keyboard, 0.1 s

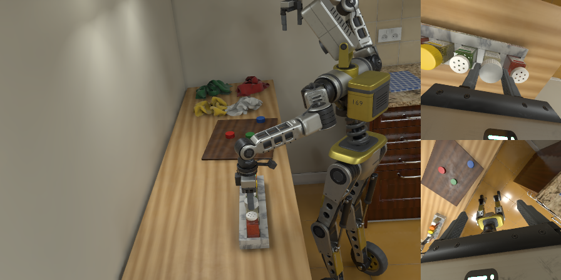R 343 456 2044, 0 100 0, 73 0 69, 110. L 34 850 1183, 0 100 -1, -9 -1 -100, 46. Base. Camera 974, -6 45 89, 99 13 0

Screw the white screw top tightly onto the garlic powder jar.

L> f2 x10
